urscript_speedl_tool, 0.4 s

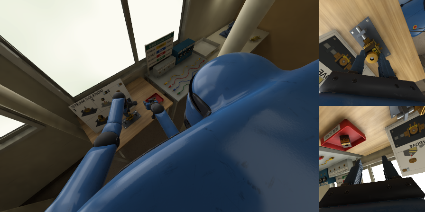R -95 742 493, -40 60 69, -90 -13 -41, 52. L -262 785 408, 0 100 0, -2 0 -100, 37. Base. Camera 906, 0 85 52, 100 0 0

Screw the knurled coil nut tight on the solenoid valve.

speedl(in_tool([0.000, 0.000, 0.000, 0.00, 0.00, 0.00]), a=5) # right
rq_move(113) # right
speedl(in_tool([0.000, 0.000, 0.000, -0.02, 0.00, -2.00]), a=5) # left
rq_move(155) # left
set_base([0.000, 0.000, 0.000])
